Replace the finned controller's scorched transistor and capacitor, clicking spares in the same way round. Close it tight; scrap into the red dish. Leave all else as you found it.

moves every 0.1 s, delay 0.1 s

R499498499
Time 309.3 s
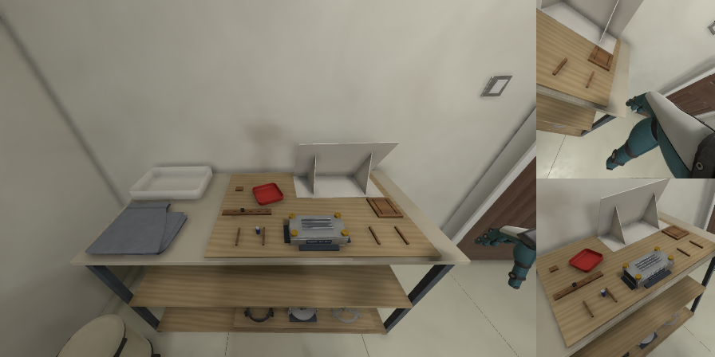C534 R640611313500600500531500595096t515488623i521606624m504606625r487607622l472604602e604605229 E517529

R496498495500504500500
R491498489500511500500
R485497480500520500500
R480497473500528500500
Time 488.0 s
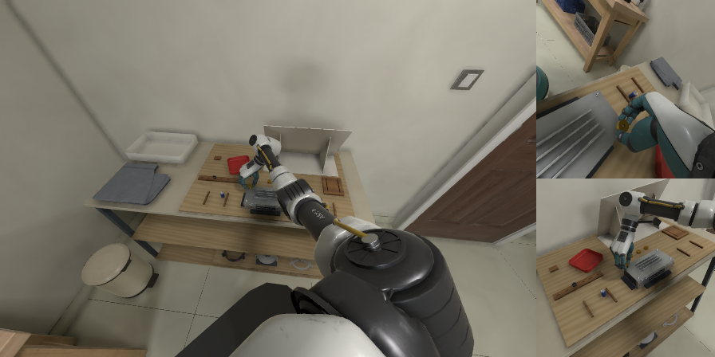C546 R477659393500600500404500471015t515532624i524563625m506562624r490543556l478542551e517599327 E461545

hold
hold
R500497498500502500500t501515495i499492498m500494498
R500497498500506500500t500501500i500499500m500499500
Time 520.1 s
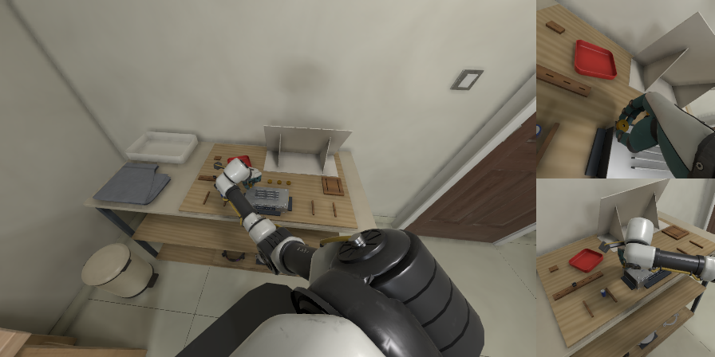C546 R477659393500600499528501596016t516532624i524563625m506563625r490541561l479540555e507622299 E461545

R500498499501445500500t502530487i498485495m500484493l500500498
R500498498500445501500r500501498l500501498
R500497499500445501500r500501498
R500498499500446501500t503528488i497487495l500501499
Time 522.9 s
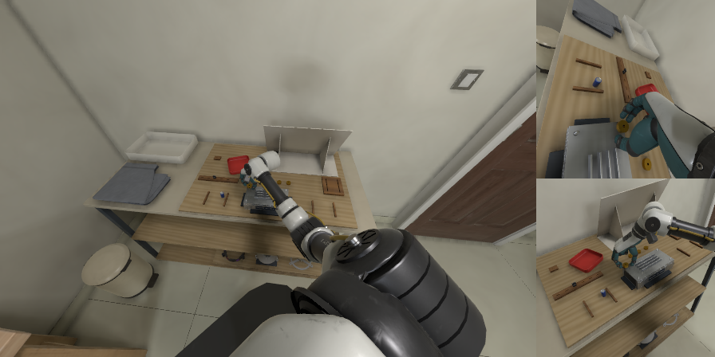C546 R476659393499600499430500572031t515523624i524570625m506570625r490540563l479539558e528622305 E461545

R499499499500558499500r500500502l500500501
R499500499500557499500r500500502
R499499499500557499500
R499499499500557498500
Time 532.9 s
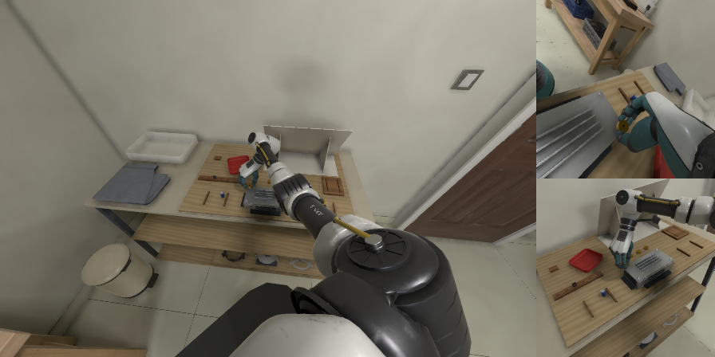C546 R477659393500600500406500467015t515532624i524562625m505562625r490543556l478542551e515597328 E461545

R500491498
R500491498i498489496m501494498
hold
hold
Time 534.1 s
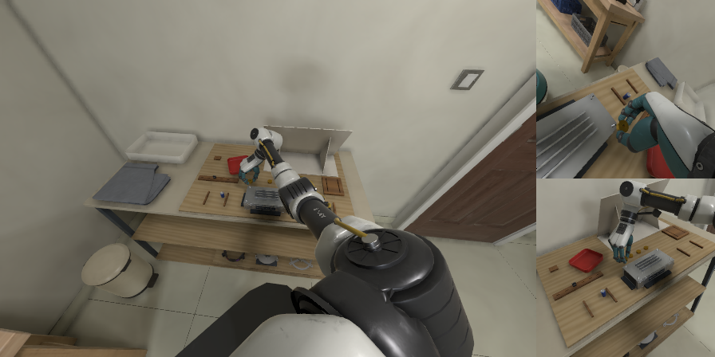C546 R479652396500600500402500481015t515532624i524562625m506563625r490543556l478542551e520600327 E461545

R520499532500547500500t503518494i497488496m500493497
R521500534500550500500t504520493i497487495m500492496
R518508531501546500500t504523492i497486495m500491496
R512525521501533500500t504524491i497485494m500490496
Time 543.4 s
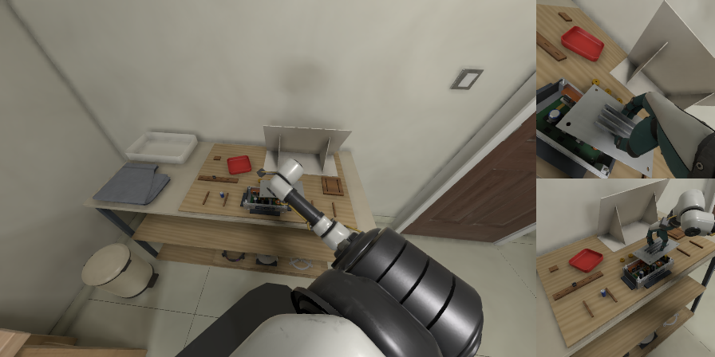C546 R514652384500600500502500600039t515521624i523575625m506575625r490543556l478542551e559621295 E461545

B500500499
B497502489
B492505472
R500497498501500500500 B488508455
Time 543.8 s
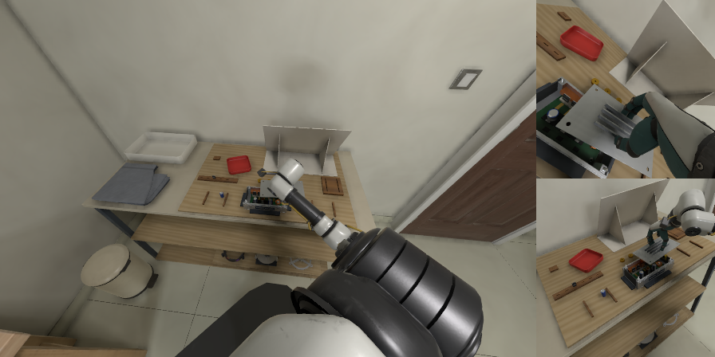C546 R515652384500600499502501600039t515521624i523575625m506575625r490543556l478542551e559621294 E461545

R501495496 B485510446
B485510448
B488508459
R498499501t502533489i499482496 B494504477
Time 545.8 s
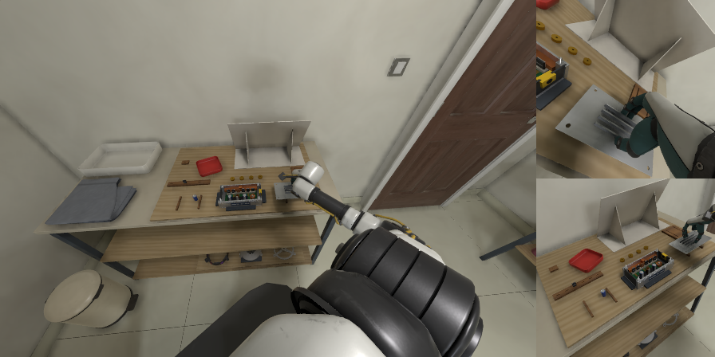C546 R532664390500600500493500600039t514521624i524575625m506576625r490543556l478542551e573612295 E461545

R498510499
hold
hold
R500499499
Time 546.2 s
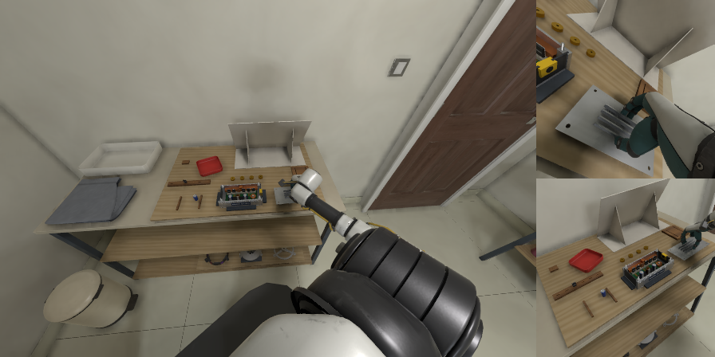C546 R532669390500600500493500600039t514521624i524575625m506576625r490543556l478542551e572614294 E461545

hold
Rt502516497i499491499m500491498
Rt501500500i500499500m500499500
Rt500498500i500502500m500502500
Rt500497500i500504500m500504500
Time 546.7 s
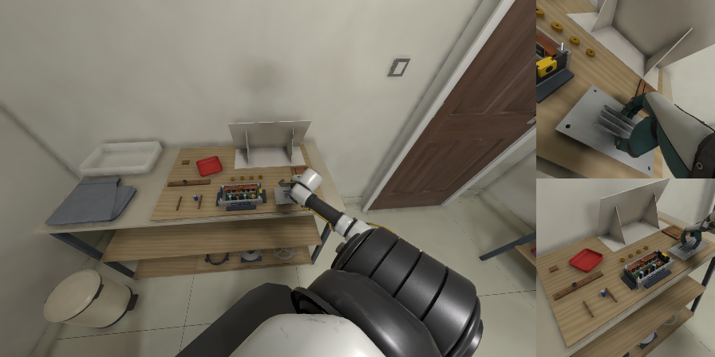C546 R532669390500600500493500600041t514520624i524575626m506576626r490543556l478542551e572614294 E461545

Rt500490500i500509500m500509500r500499502l500499501
Rt501490500m500510500r500496503l500500503
Rt501494500i500502500m500509500r500499505l500499504
Rt501500500r500499503l501497504
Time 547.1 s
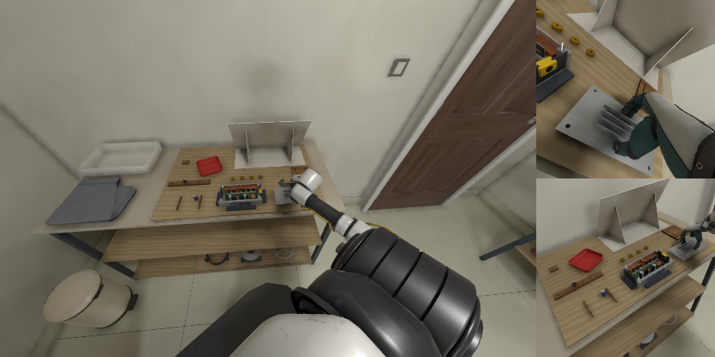C546 R532669390500600500493500600058t514511624i524584626m506584625r490541558l478541552e572614294 E461545

R499493500r500501505l501498505
R499482500t500501500
R499470500m500496500r500501503
R500461499m500494500r500500502l500500501
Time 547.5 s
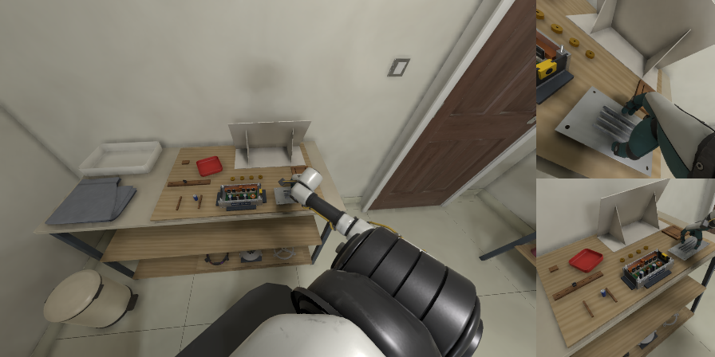C546 R532665390500600500493500600060t515511624i524582626m506589625r490541564l479539558e575611296 E461545

R500461499
R499468499m500497500r500499501
R498479499r500499501
R498489499
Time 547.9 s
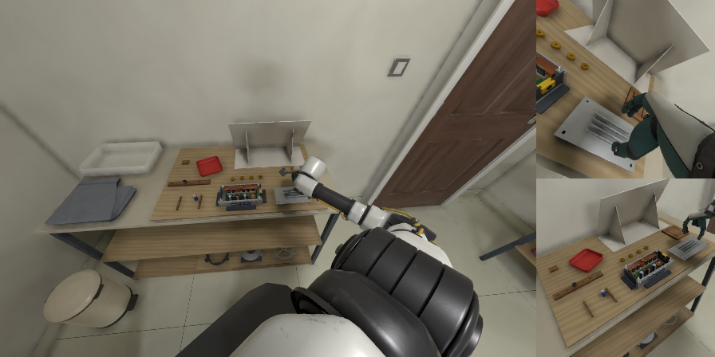C546 R532653390500600500493500600057t515511624i524582626m506583625r490541565l478539559e582602299 E461545

hold
R499498500
hold
hold
hold
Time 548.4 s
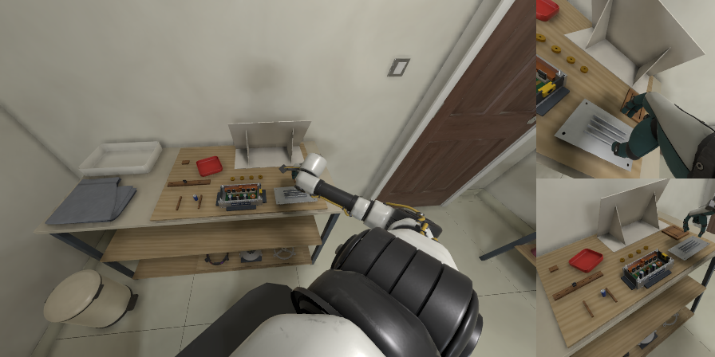C546 R532650390500600500493500600056t515511624i524582626m506583625r490540566l478539559e583600300 E461545

Ri499501500m500499500
Rt500495501i498507501m499488496
Rt500486500i495515500m499470480
Rt500481499i494519498m500466461
Rt500483498i494515497m500477458
Rm501491472
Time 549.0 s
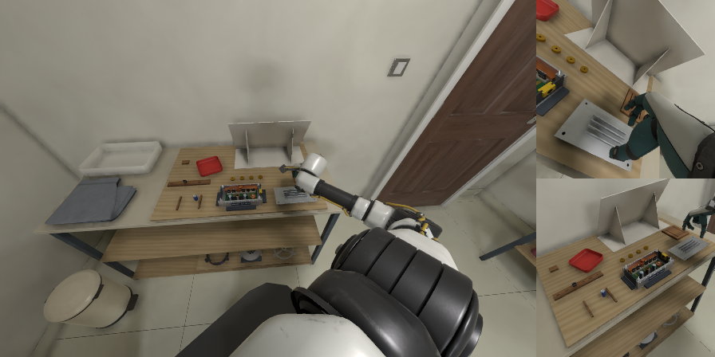C546 R532650390500600500493500600064t515495624i518600625m505548594r490540566l478539559e583600300 E461545

Rt500496499i498503499
Rm500499496
Rm500500498
hold
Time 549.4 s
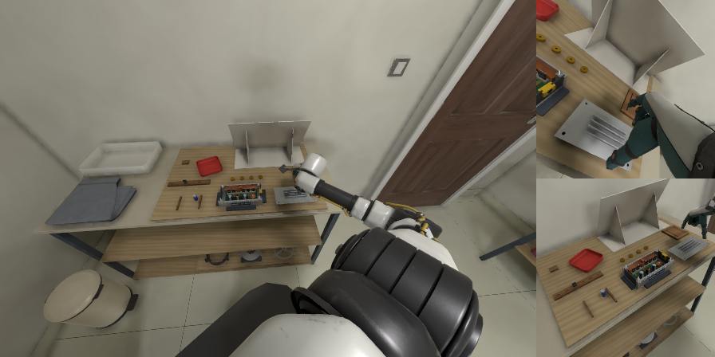C546 R532650390500600500493500600071t515488623i515606623m506543575r490540566l478539559e583600300 E461545

hold
R493499499500489500500t500514501i500484502
R487500498500478500500t500516501i500482502
R481500497500467500500t500514501i500485501
R477501497500462500500t500512500i500488500
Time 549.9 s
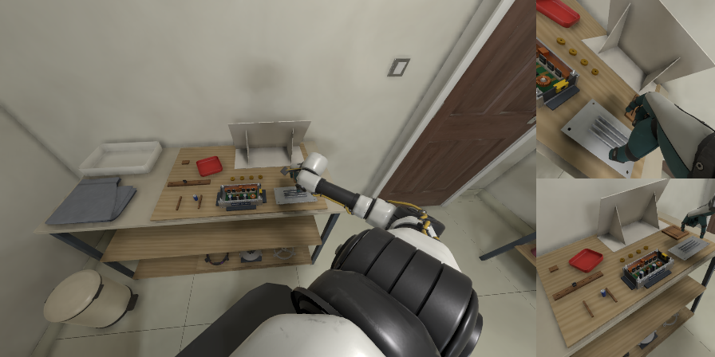C546 R529651390500600500474500597050t515502624i515590625m506543574r490540566l478539559e584598301 E461545

R475500497500459500500t500513500i500488500
R474500497500459500500t500512500i500488500
R475500497500460501500t500511500i500488500
R475501497500459501500t500509500i500489500
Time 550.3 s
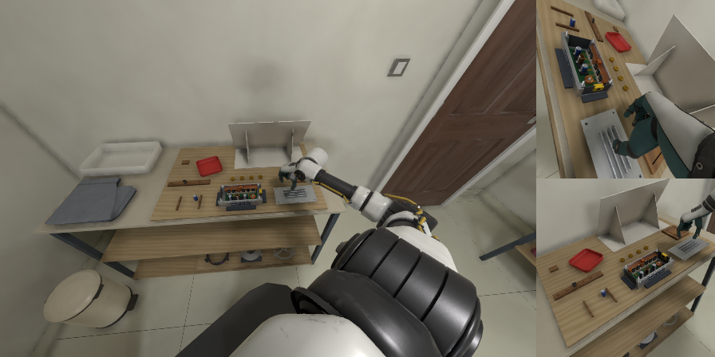C546 R519651389501600500427501568028t515516625i515575626m506543574r490540566l478539559e582598305 E461545

R476500496500459500500t500509500i500495500
R478499496500465500500t500499500i500498500
R484499497500475500500t501510498i501487497m500500499r500500499l501500499
R492499498500487500500t500504500i499498500m500501500r499500500l501500501
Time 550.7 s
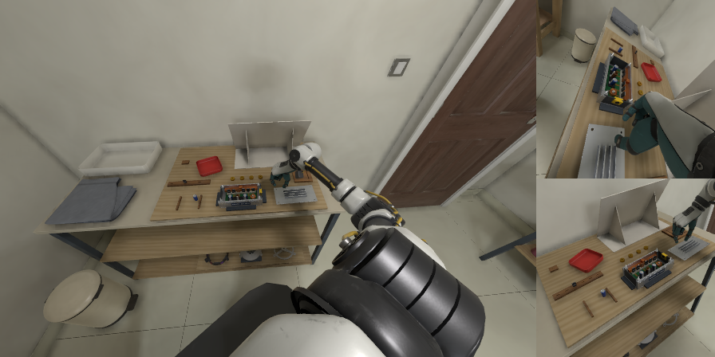C546 R511652387500600500403500524018t515523625i516568626m506543574r490540566l478539559e569603311 E461545

R498499499500495500500t501513497i501489497m500500499r500500499l500500499
Rt499499501i499505501m500500501r500500501l500500501
R500498499
hold
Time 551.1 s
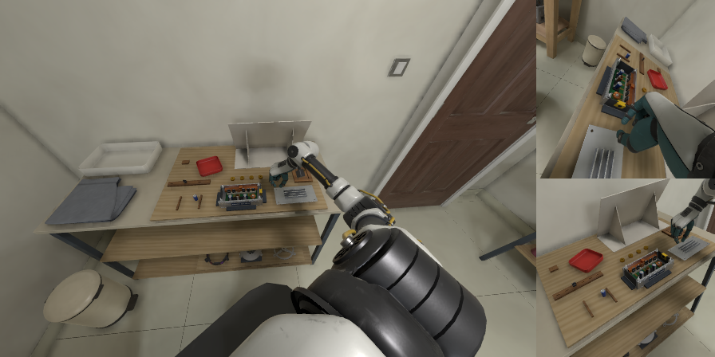C546 R509652387500600500401500516007t515531624i516562625m506543574r490540566l479539559e565605313 E461545

Rt500498500
hold
B504505497
B512512493
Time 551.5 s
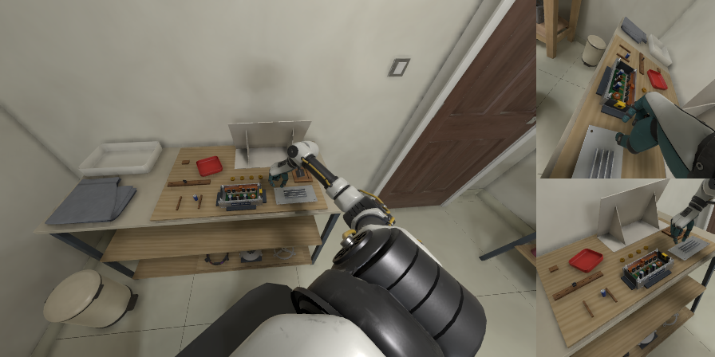C546 R509652387500600500401500516012t515528624i515565625m506544575r490540566l479539560e565605313 E461545

B522521488
B530529483
B536536479
B542542476
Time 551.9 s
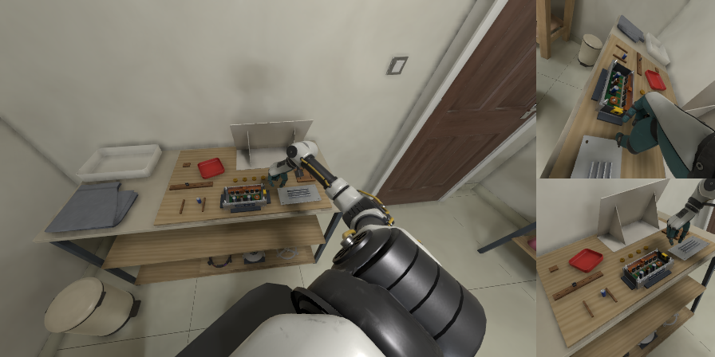C546 R508652387500600500401500516012t515528624i515565625m506544575r490540566l479539560e565605313 E461545

B545544474
B547545473
B547545473
B545543475
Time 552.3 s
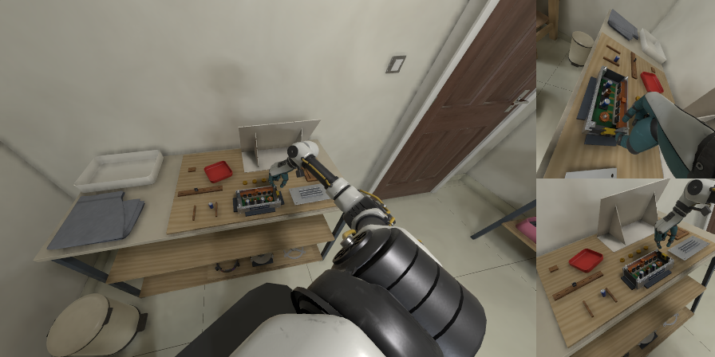C546 R509652387500600500401500516012t515528624i515565625m506544575r490540566l479539560e568605314 E461545

B541540477
B535535480
B527527484
B519519489
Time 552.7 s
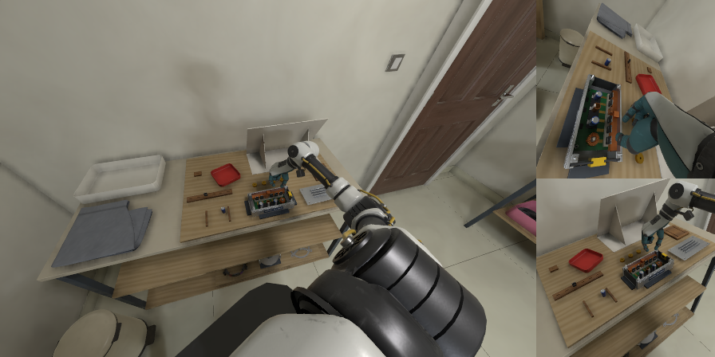C546 R510652387500600499401501516012t515528624i515565625m506544575r490540566l479539560e569605313 E461545

B511510494
hold
hold
hold
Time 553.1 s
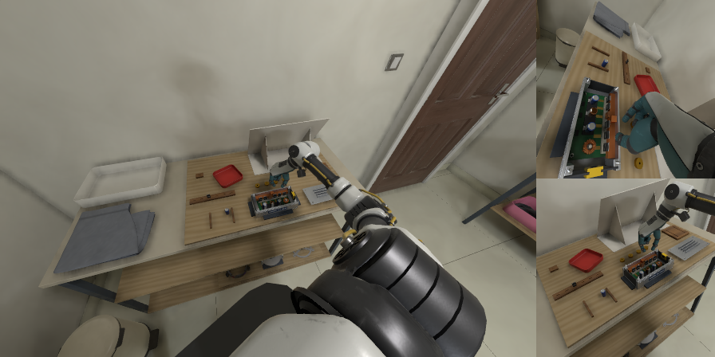C546 R511652387500600499401500516012t515528624i515565625m506544575r490540566l479539560e567604313 E461545

hold
hold
hold
hold
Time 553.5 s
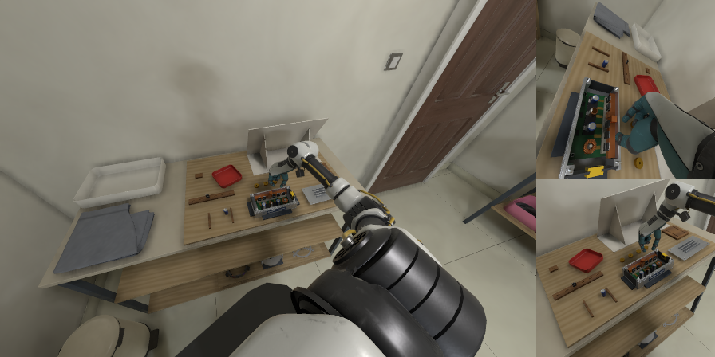C546 R509652387500600500401500516012t515528624i515565625m506544575r490540566l479539560e565605313 E461545

R501499499
hold
hold
hold
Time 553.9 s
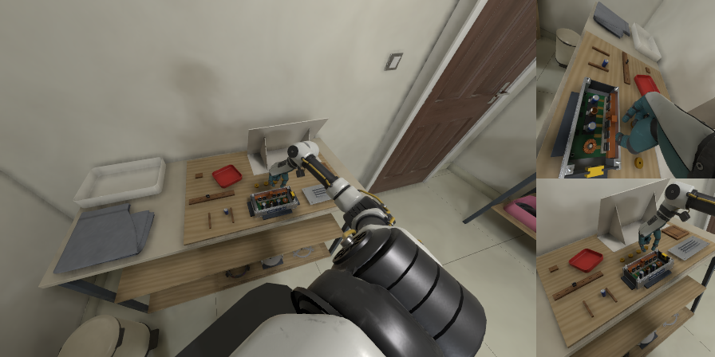C546 R509652387500600499401500516012t515528624i515565625m506544575r490540566l479539560e565605313 E461545

hold
R499497499e502501502
Re505504503
Re507507504
Re509508505
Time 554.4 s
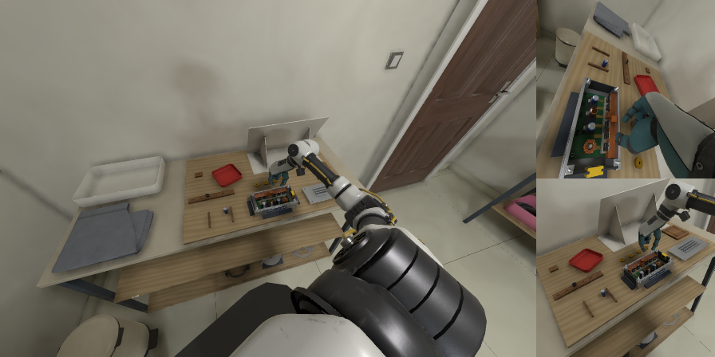C546 R510650387500600500401500517012t515528624i515565625m506544575r490540566l479539560e566603313 E461545

Re509507505
Re509507506
Re509506506
R500498499e508506505
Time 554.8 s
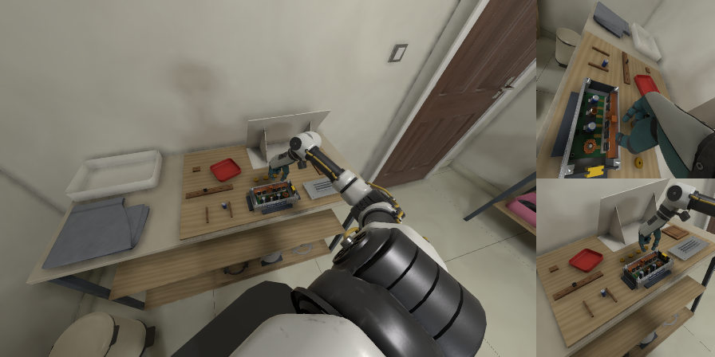C547 R510642386500600500401500516012t515528624i515565625m506544575r490540566l479539560e570598314 E461545

R500498499e506504504
Re503502502
hold
hold
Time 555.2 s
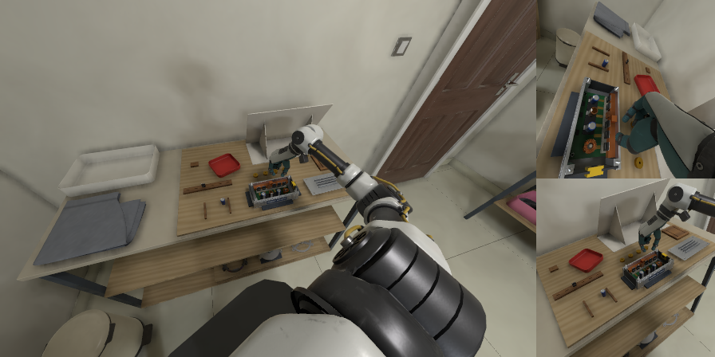C547 R511637385500600500401500516012t515528624i515565625m506544575r490540566l479539560e574595314 E461545

hold
hold
R494500497500491500500
R489501496500481500500
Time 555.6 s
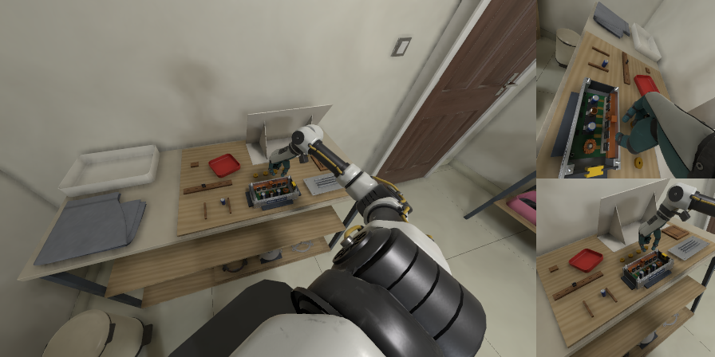C547 R511637385500600500401500513012t515528624i515565625m506544575r490540566l479539560e572596315 E461545

R484502495500473500500
R483504495500470500500
R486508496500477500500
R492511497500487500500
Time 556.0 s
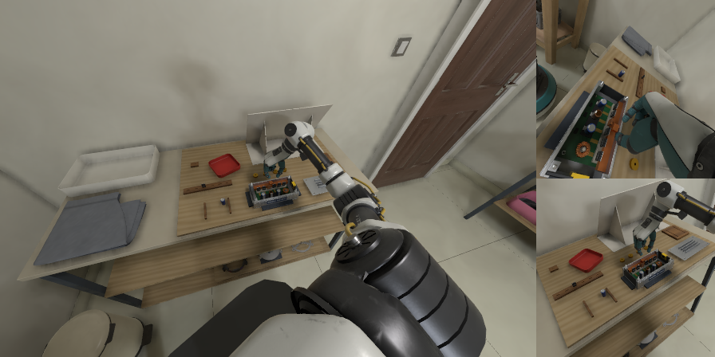C547 R505639384500600500402500480012t515528624i515565625m506544575r490540566l479539560e560601318 E461545

R498508498
hold
hold
hold
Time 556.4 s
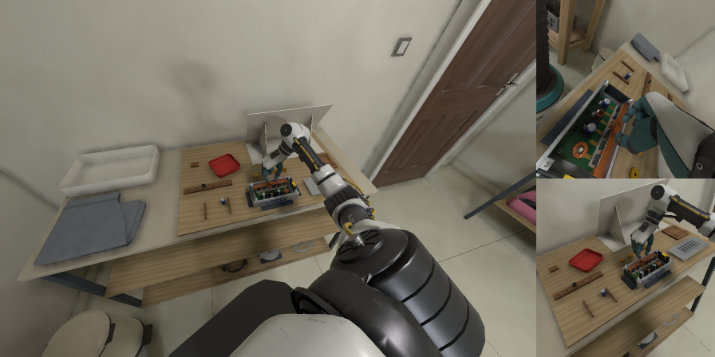C547 R504642383500600500404500473012t515528624i515565625m506544575r490540566l479539560e554603320 E461545

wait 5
R501498498
hold
hold
hold
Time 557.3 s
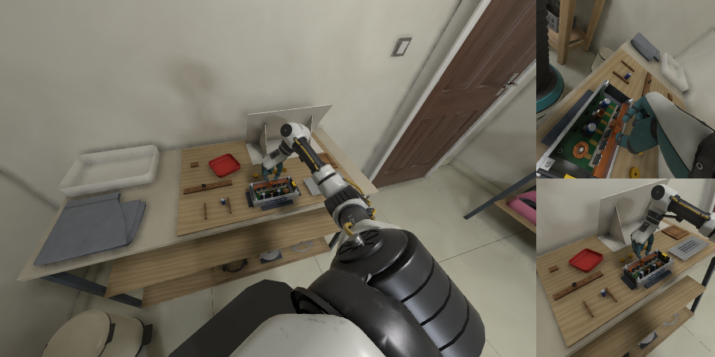C547 R504642383500600500404500473012t515528624i515565625m506544575r490540566l479539560e554603319 E461545

R500507500501499500500
R500515501
R499517500
R499513499
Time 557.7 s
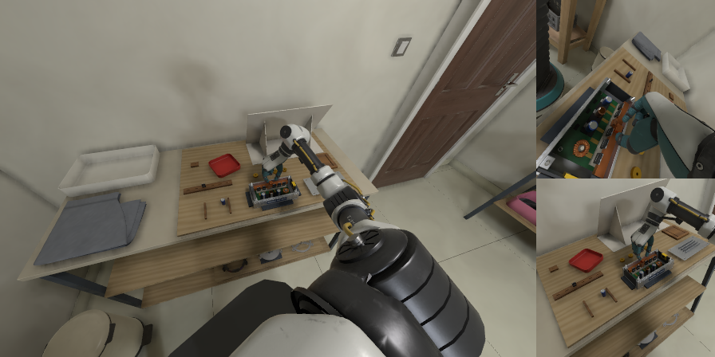C547 R504645384500600500404500472012t515528624i515565625m506544575r490540566l479539560e553604319 E461545

R500507499
hold
hold
hold
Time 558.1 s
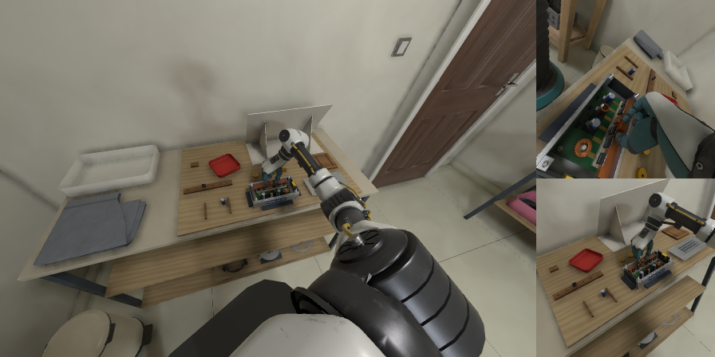C547 R504649384500600500404500472012t515528624i515565625m506544575r490540566l479539560e552605319 E461545

Rt500505500i500496500
hold
Rt500505500i500495500
Rt500504500i501494500
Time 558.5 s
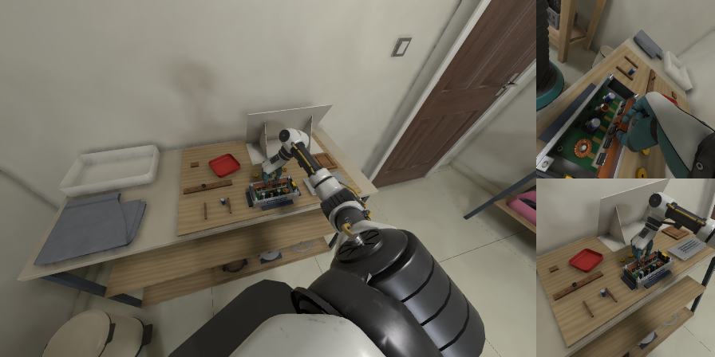C547 R504649384500600500404500472006t515532624i515563626m506544575r490540566l479539560e552605319 E461545

Rt500504500i501494500
Rt500506498i501492498r500500499
Rt502521492i504478491m500500497r500500497l500500498
Rt504534483i507466481l501500497
Rt504535482i507465480m500500497r500500497
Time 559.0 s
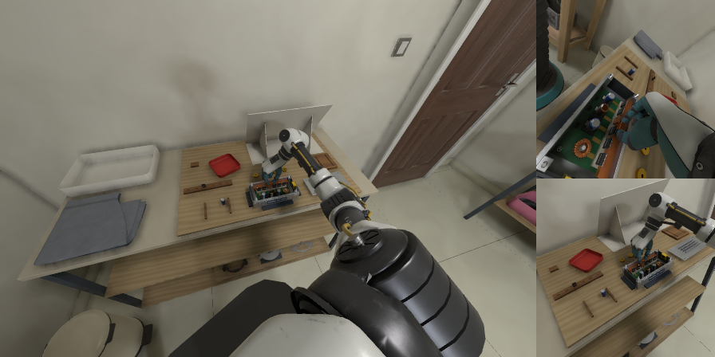C547 R504649384499600500404500472003t515534624i516560626m506544574r490540565l479539559e552605319 E461545

Rt505537480i507464478m500500497r500500497l501501497
Ri508464478m500500497r500500497
Rm500500497r500500497l500500498
Rt505535481i508464479m500500497r500500497l500500498
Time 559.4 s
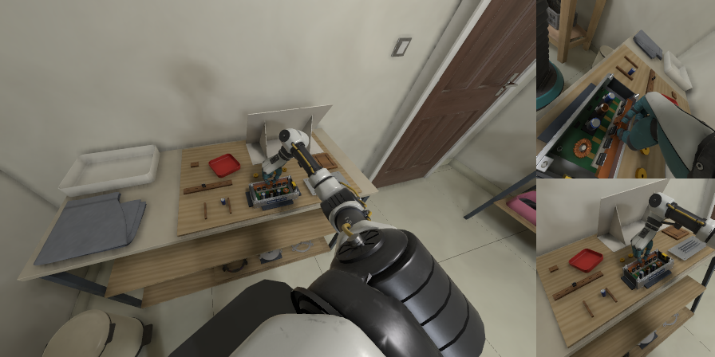C547 R504649384499600500404500472001t515535624i516559625m506544570r490540561l479540555e552605319 E461545

Rt505533483i507466481m500500497l500500498
R500494499i507467482m500500497r500501497l500501498
R500488499t505532484m500500497l500501498
R500483499
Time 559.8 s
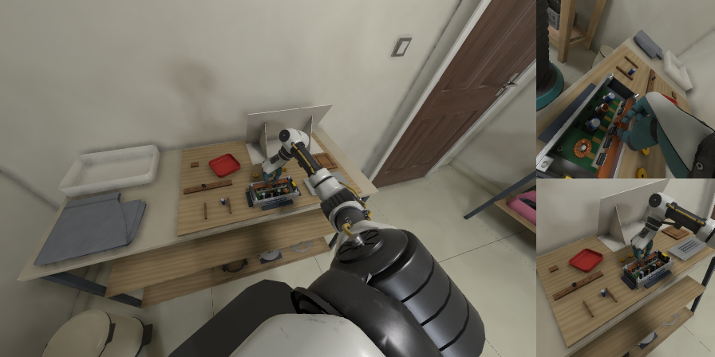C547 R505649384500600500404500472001t515535624i516559625m506544566r490540558l479540553e552605319 E461545

R500480498i507468483m500501498r500501499l500501499
R500478498
R500477498
R500484499t504531485m500500499r499501499
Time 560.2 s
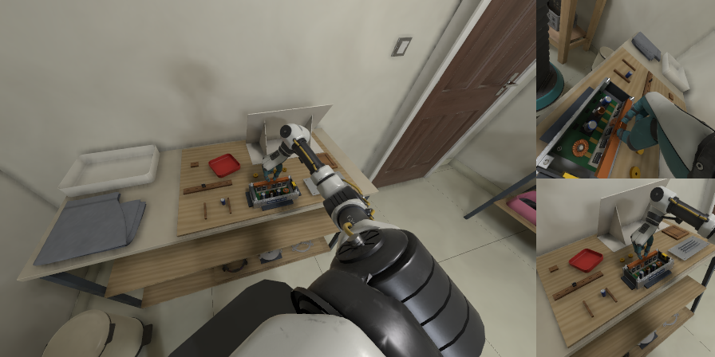C547 R504643384500600500404500472002t516535624i516559625m506545564r490541557l478541551e554603319 E461545

R500492499
hold
hold
hold
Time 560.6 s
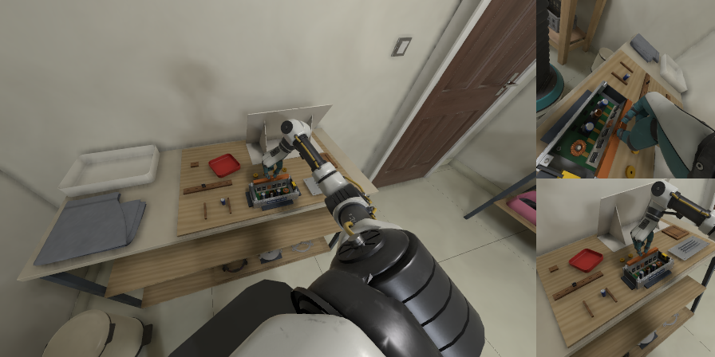C547 R504639384500600500404500472002t516535624i516559625m506545563r490542556l478542551e555602320 E461545

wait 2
R496497510
R493498522
R490503530
R490510529
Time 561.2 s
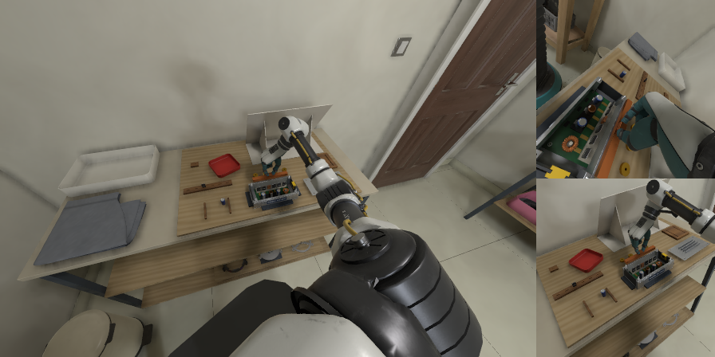C547 R502640392500600500404500473002t516535624i516559625m506545563r490542556l478542551e544600325 E461545

R492518521500499499500
R496525510
R499526501
R501519498
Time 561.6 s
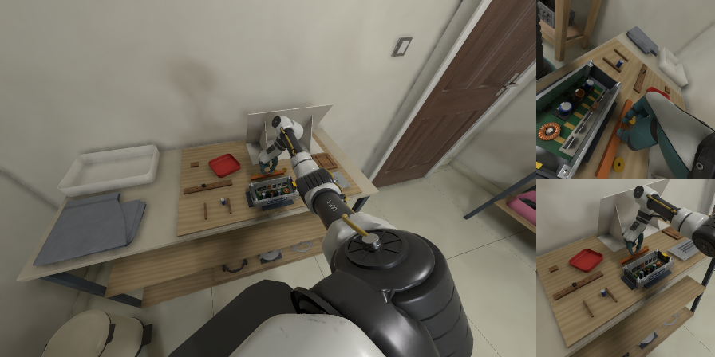C547 R501649397500600499404500472002t515535624i516559625m506545563r490542556l478542551e533595329 E461545

R500510498
hold
hold
R500498497
hold
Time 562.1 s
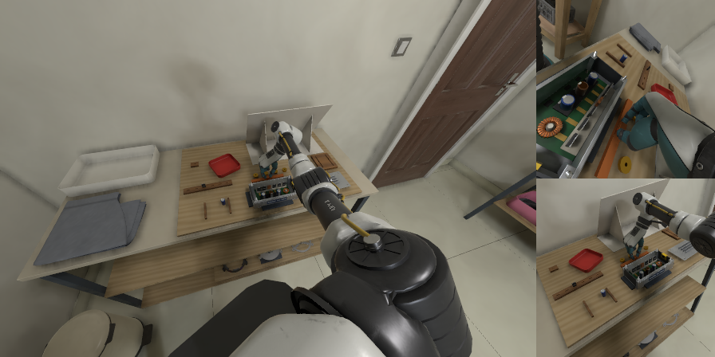C547 R501653398500600500404500472002t515535624i516559625m506545563r490542556l478542551e531595330 E461545

hold
R500499497t503525490i505475489r500501500
Rt501509497i502491497
Rt500499500i500501500r500499500
Rt500497500i500503500r500499500
R500499498t500496500i499505500
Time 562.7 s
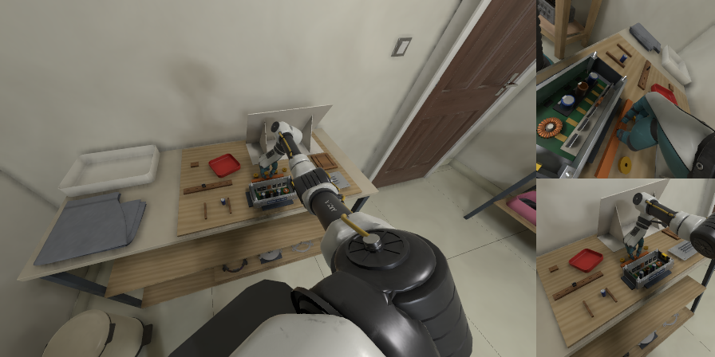C547 R501653398500600500404500472004t515533624i516560625m506545563r490542556l478542551e531595330 E461545

Rt500494500i499507500m500499505r500500503l500499501
Ri499508500m500499504r500499504l501498505
Rt500497500i499507500m500499507r500499507l500499504
R500497498i499505500
